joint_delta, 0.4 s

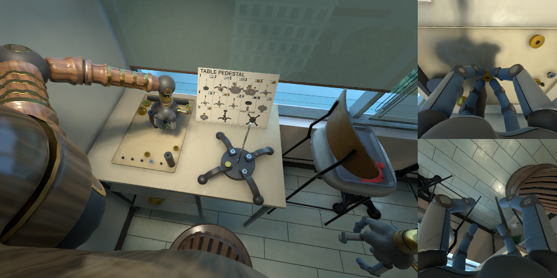R joints 107 89 -128 134 60 -65 -55, 304 -499 934, 0 0 -100, 0 100 0, 80, tips 0 -50 179, 50 0 179, 0 50 179, -50 0 179. L joints 60 89 -121 104 74 -69 104, 601 425 926, -2 17 -98, -59 -80 -13, 22, tips 0 21 178, 21 0 179, 0 -21 179, -20 0 178. Torso joints 470. Base. Camera 102 22 1701, 52 17 -84, 31 -95 0

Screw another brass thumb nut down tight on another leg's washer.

R499500501500501500500499t500500500i500500500m500500500r500500500 L483516488661445479564485t500492496i488500494m500512494r510500495 B500500500
